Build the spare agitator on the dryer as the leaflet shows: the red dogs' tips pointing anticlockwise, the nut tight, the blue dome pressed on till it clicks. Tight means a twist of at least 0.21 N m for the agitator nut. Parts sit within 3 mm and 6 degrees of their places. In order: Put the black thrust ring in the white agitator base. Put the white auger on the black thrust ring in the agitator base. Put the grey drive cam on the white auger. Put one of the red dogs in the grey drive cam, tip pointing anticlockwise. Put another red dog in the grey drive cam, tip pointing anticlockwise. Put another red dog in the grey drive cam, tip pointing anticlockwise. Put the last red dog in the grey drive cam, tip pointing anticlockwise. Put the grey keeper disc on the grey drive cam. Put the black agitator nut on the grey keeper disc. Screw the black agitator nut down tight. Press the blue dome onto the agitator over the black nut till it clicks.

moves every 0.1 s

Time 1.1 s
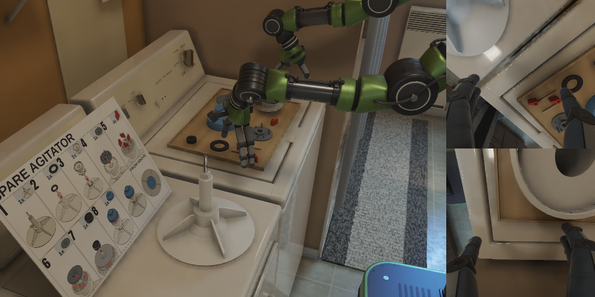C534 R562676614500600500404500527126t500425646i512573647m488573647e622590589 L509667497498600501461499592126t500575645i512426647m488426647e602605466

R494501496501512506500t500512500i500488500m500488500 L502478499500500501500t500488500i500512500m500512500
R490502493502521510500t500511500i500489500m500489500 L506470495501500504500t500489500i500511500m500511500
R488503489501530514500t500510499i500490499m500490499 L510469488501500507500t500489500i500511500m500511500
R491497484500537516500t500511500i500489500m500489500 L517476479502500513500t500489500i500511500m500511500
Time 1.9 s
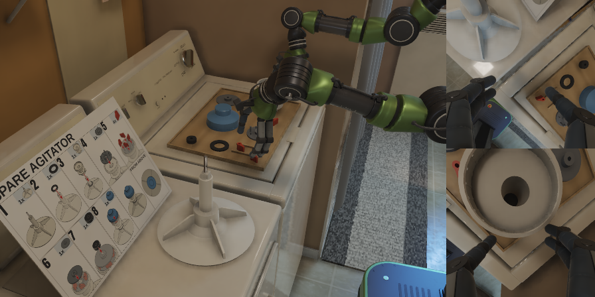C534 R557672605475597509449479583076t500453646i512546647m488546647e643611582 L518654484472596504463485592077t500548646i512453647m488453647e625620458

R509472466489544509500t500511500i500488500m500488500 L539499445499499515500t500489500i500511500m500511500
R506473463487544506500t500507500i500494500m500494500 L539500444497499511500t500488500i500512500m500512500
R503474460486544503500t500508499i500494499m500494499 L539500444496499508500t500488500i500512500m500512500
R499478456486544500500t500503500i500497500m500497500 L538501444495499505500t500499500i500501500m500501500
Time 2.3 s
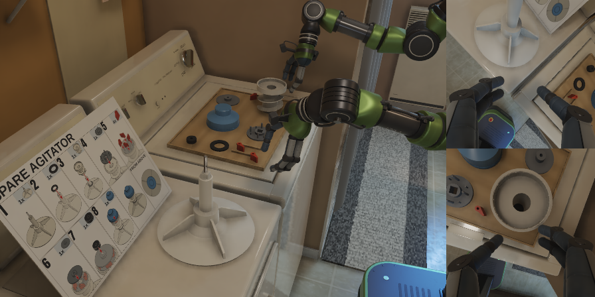C534 R559663592473596510500489599056t500463646i512536647m488536647e655620575 L531653465457590502465481592050t500534646i512467647m488467647e645627454

R495482454486543496500t500507499i500494499m500494499 L538501444495499502500t500491498i500507499m500507499
R489488453487541493500t500518495i500485497m500485497 L538501444494499501500t500496500i500504500m500504500
R484494454488537490500t500504500i500497500m500497500 L538501444494499500500t500491498i500507499m500507499
R480501458490532488500t500496501i500502501m500502501 L537502444494498499500t500481494i500515496m500515496
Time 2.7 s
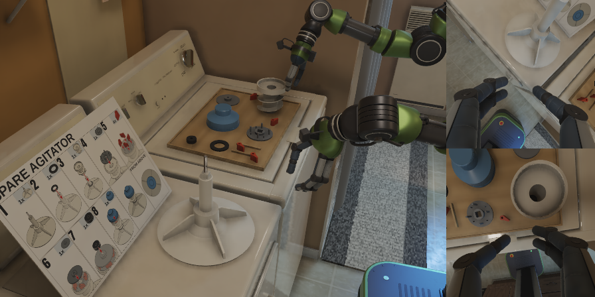C534 R556658576485599506548502588033t500476643i512526645m488526645e656620570 L544654445454589496465486592038t500528645i512472647m488472647e656628453

R479505464492526488500 L537502444493498499500t500496499i500503499m500503499
R483507473494519490500 L537502444493498499500t500505502i500498501m500498501
R488507482496512493500 L538502444493498499500
R494505490498507496500 L537502445493498500500t500506502
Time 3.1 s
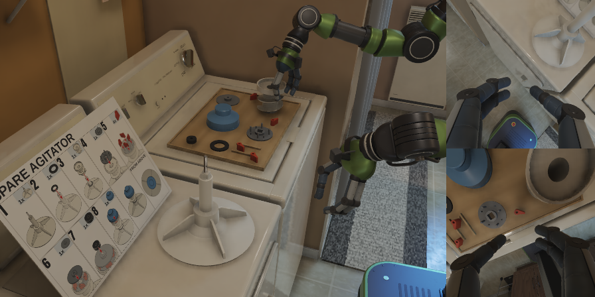C534 R549660565499600501569500572047t500467645i512531647m488531647e648617567 L556654425455589489463493593033t500525645i512475646m488475646e662628455

L535503448493499500500
L529506454494499501500
L521509462495499501500
L510512474
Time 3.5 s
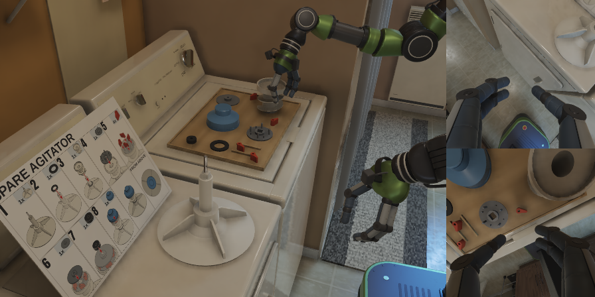C534 R548661564500600500571500570047t500467645i512531647m488531647e646616567 L566656408454587482462498592036t500527646i512474647m488474647e663628455

L501513486
L498509495
L499505499
hold
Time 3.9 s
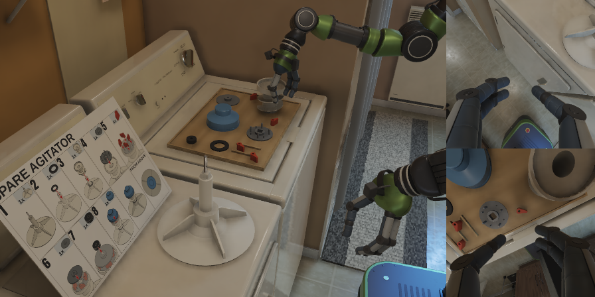C534 R548661564500600500571500570047t500467645i512531647m488531647e646616567 L566660404454587481461500592036t500527646i512474647m488474647e663628455

hold
hold
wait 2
R502499501 L502498501
hold
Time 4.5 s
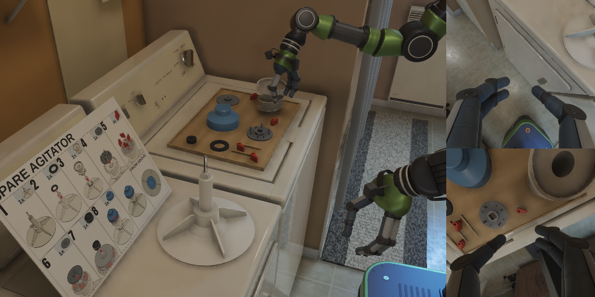C534 R548661564500600500571500570047t500467645i512531647m488531647e646616567 L566660404454587481461500592036t500527646i512474647m488474647e663628455

hold
hold
hold
B505505500
B513514500
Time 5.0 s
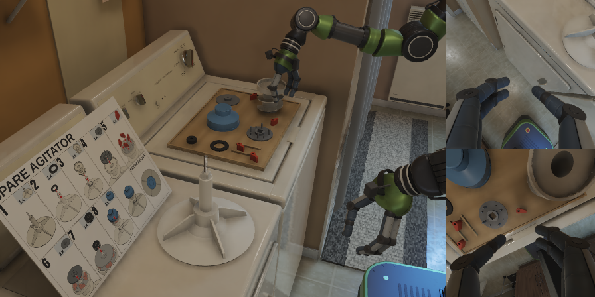C534 R548661564500600500571500570047t500467645i512531647m488531647e646616567 L566659404454587481461500592036t500527646i512474647m488474647e662628454

B523523499
B531531499
B537538500
B541542500
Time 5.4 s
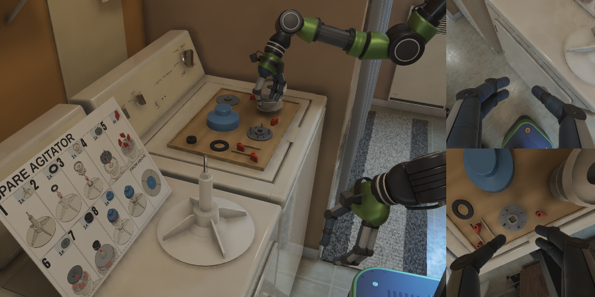C534 R533661555500600500571500570047t500467645i512531647m488531647e630616558 L550660395454587481461500592036t500527646i512474647m488474647e646628445

B543543499
B542542499
B538539499
B533534500
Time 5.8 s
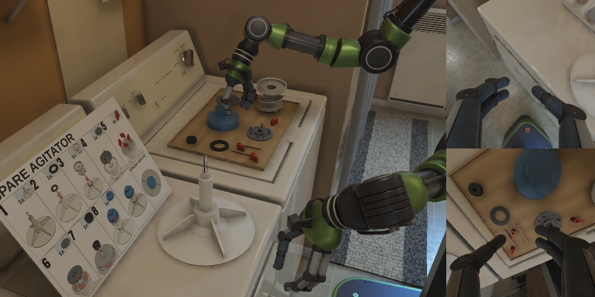C534 R509661542500600500572500570047t500467645i512531647m488531647e608616545 L526660382454587481462500592036t500527646i512474647m488474647e623628432

B527528500
B519519500
B510510500
hold
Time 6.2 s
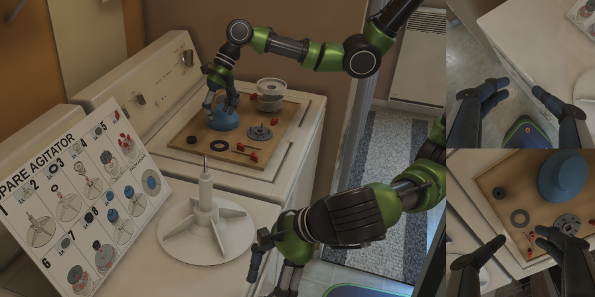C534 R498661535501600500572499570047t500467645i512531647m488531647e597616538 L515661375454587481462500592036t500527646i512474647m488474647e613628426

hold
hold
hold
hold
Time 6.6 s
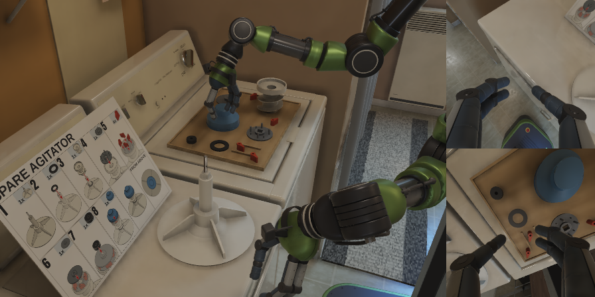C534 R500661537500600500572500570047t500467645i512531647m488531647e597616538 L517659376454586481462500592036t500527646i512474647m488474647e613628426

hold
hold
hold
hold
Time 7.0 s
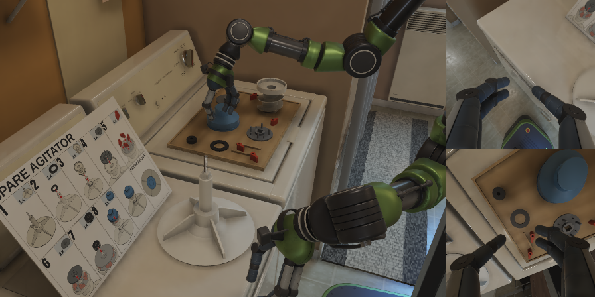C534 R498661536500600500572500570047t500467645i512531647m488531647e597616538 L516660376454587481462500592036t500527646i512474647m488474647e612628426

R502509502
R501521502
R500531501
R500534501
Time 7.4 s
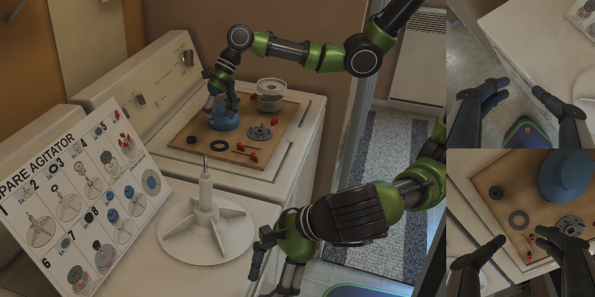C534 R499667536500600500572500570047t500467645i512531647m488531647e597616538 L516660376454587481462500592036t500527646i512474647m488474647e613628426

R501530501
R502523501
R502513501
hold
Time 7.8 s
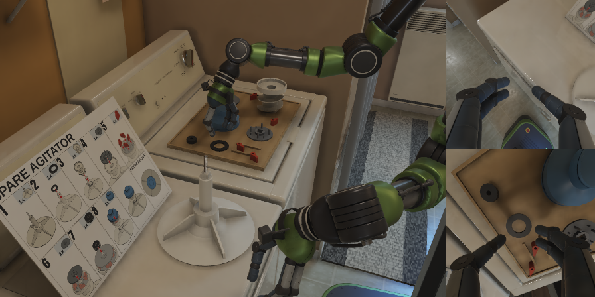C534 R499676537500600500572500570047t500467645i512531647m488531647e597616538 L516660376454587481462500592036t500527646i512474647m488474647e613628426

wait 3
R501499500
hold
R501498499
hold
